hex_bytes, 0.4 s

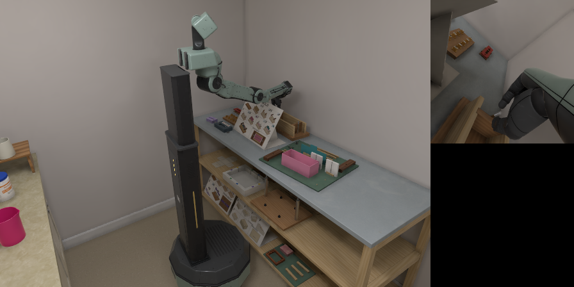R 431 931 2308, 12 98 15, -39 -9 91, 11, tips 19 35 148, 20 78 150, 8 53 88, -14 48 79. Base. Camera 1080, -2 47 88, 100 5 0

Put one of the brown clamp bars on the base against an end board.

7EF7F27DC7FC81A821E4D8007E580080180D7FA8017F181A800800800800800800
